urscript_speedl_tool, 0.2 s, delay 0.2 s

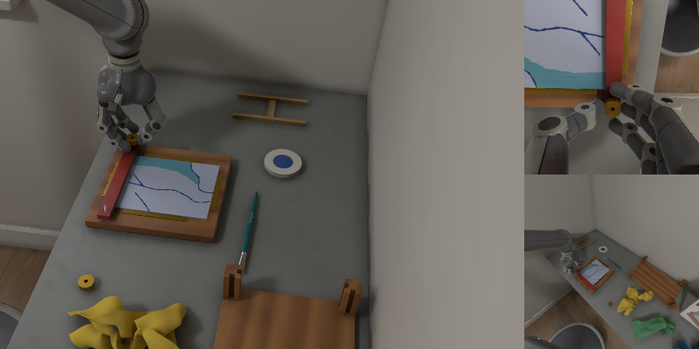R -217 842 975, 0 100 0, -99 0 15, 22, tips 0 -22 176, 30 6 176, 0 23 178, -30 7 176. Base. Camera 905, 4 69 72, 100 -6 0

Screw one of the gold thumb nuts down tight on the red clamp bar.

speedl(in_tool([-0.002, 0.001, -0.001, 0.00, 0.00, 0.03]), a=5)
rq_move(243)
set_thumb([0.000, 0.000, 0.000])
set_index([0.000, 0.000, 0.000])
set_middle([0.000, 0.000, 0.000])
set_ring([0.000, 0.000, 0.000])
set_base([0.000, 0.000, 0.00])
